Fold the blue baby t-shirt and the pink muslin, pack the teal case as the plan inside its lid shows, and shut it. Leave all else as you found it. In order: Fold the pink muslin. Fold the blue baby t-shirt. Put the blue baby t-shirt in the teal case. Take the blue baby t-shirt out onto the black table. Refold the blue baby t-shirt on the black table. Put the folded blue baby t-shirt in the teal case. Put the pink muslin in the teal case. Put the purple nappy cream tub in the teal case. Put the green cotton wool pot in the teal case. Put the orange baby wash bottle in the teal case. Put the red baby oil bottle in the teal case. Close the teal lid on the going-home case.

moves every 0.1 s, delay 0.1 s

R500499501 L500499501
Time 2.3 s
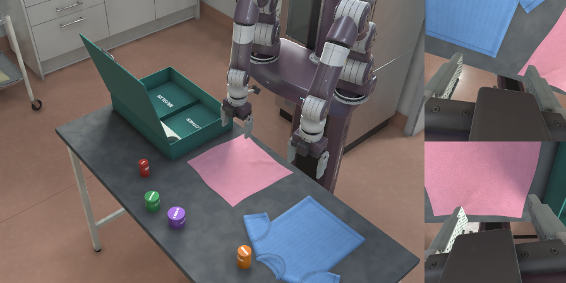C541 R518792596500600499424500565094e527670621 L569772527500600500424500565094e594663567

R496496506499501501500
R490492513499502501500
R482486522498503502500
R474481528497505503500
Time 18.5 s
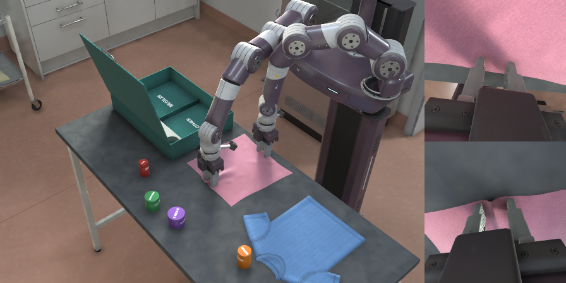C541 R495827565500600500440500580032e526718602 L547827603500600500441500581032e565702601

hold
R501501501500500500500
R501501501500500500493 L501499500500500500494
hold
hold
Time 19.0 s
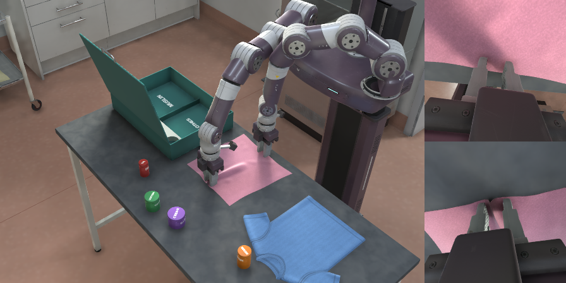C541 R495827565500600500441500580025e525719602 L547827603500600500441500581026e565702601

hold
R502501501500500500494 L501500500500500501494
hold
hold
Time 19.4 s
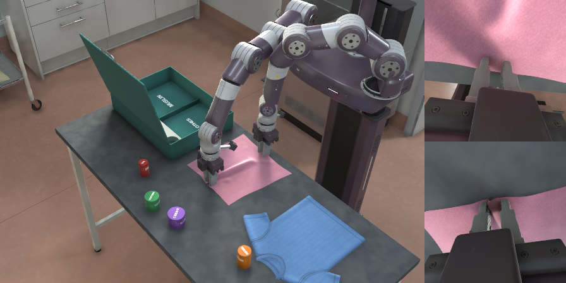C541 R495827565500600499441500580019e525718602 L547827603499600500441499581020e565702601

hold
R502501501501500500493 L501499500500500500493
hold
hold
hold
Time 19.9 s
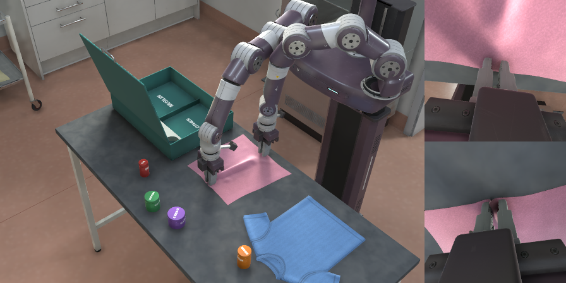C541 R495827565500600500441500580012e526719602 L547827603500600500441499581013e565702601

R502501501500500500496 L501499500500500500495
hold
hold
hold
R501501502500500500495 L500499500500500500495
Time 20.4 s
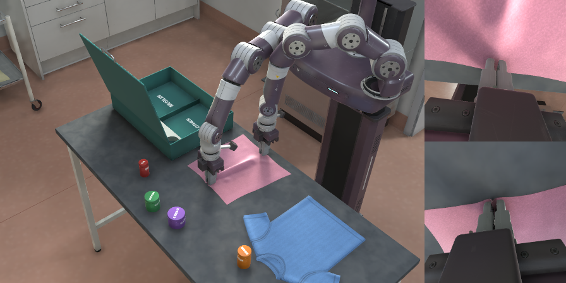C541 R495827565499600500441500581007e526718602 L547827603500600500441500581005e565702601

hold
L501500500
R502501501
hold
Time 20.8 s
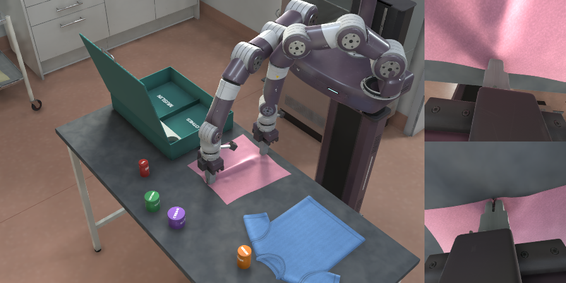C541 R495827565499600499441500581002e525718602 L547827603500600500441500581000e565702601

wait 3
L500497500500500500540
L499495499500500500540
L499496498500500500540
L499499498499500500512
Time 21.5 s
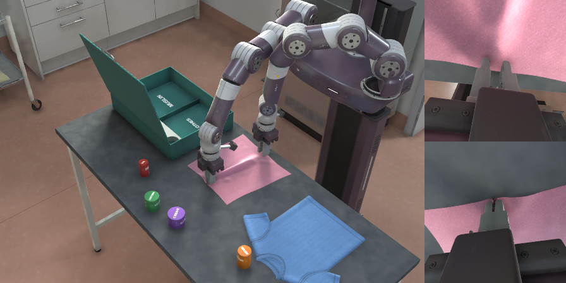C541 R495827565499600499441500581002e526718602 L546826603500600500441500581042e565701600

L499501499
L500503500
L501504500
L501503500
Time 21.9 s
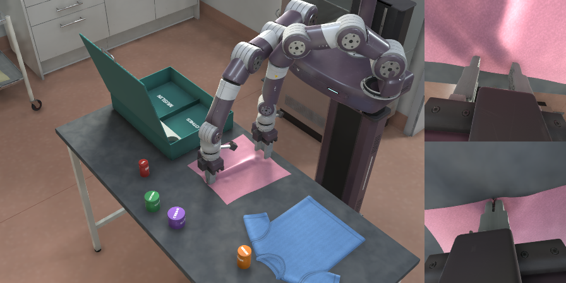C541 R495827565499600499441500581002e526718602 L546827602500600500441500581045e564702601

L500501500
hold
hold
L501501500500500500493
L501501500500500500490
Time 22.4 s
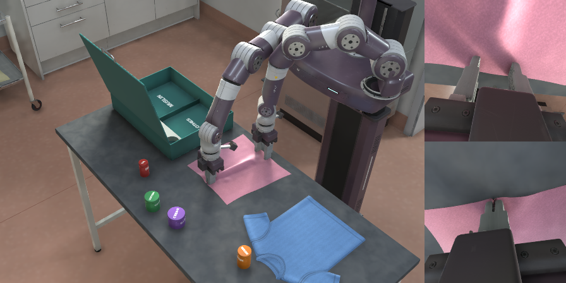C541 R495827565499600499441500581002e526718602 L546828602500600500441500581045e564703600

L501502500500500500490
hold
hold
L501501500500500500494
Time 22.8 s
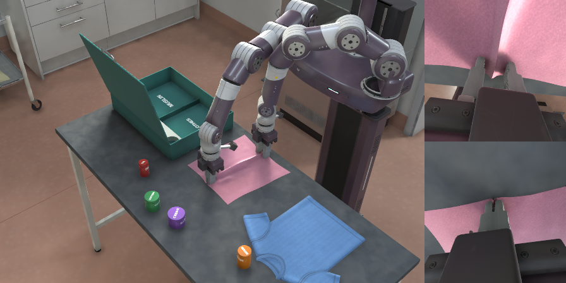C541 R495827565499600499441500581002e526718602 L546828602500600500441500581031e564703600

hold
hold
L501502500500500500493
hold
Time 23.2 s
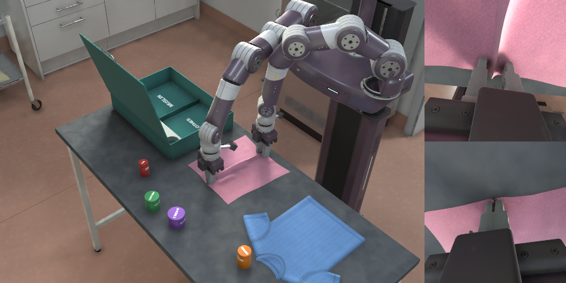C541 R495827565499600499441500581002e526718602 L546828602500600500441500581019e564703600

L501501500500500500494
hold
hold
L501502500500500501495
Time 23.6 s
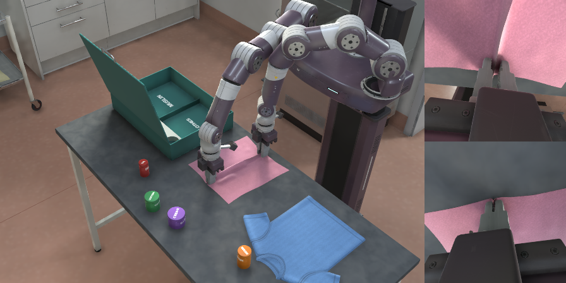C541 R495827565499600499441500581002e526718602 L546828602500600500441500581013e564703600

hold
L501501500500500500500
hold
L501502500500500500495
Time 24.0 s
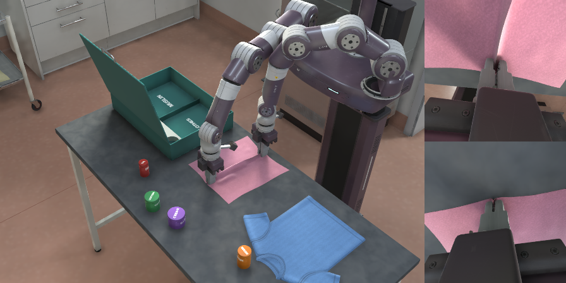C541 R495827565499600500441500581002e526718602 L546828602500600500441500581007e564703600

hold
hold
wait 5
R502495500 L502495499
R503488499 L504488498
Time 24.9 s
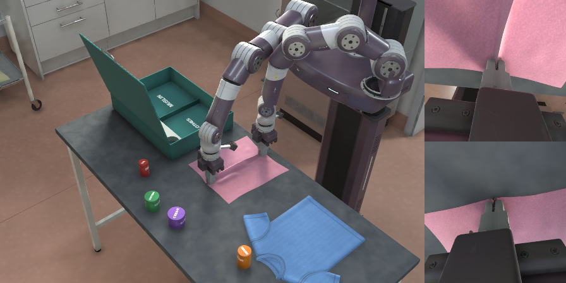C541 R495826565499600500441500581002e526718602 L546827602500600500441500581002e564702600

R504480497 L505480497
R506475496 L507475496
R507474495 L508474495
R507475495500501500500 L509475493501501500500
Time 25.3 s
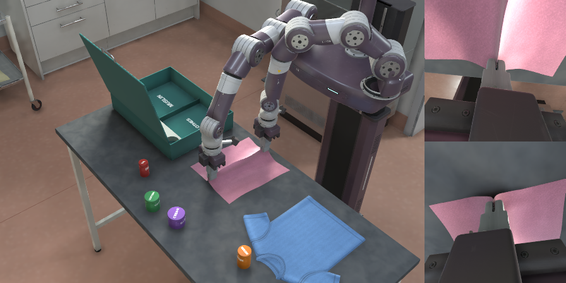C541 R497817563499600499441500581002e527709601 L548818601499600500441500581002e567692599

R507475494500502500500 L510476490501502501500
R508476492500503500500 L511478488501503501500
R508477492499503501500 L512478487501503500500
R508477493499503501500 L512477487501503500500
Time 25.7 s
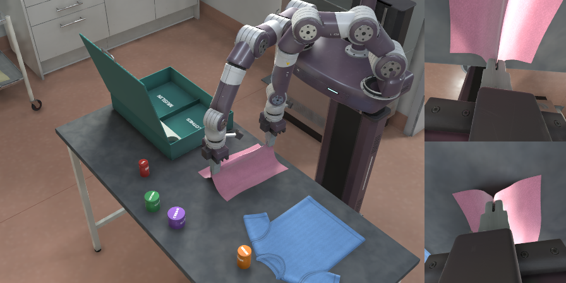C541 R500807560498600499444500583002e529700600 L552808596498600502444497583002e571683594

R509477493499503501500 L512478488501503501500
R509477493 L512478488
R508478493500502500500 L512478488501502501500
R508477492500503501500 L512477488501503501500
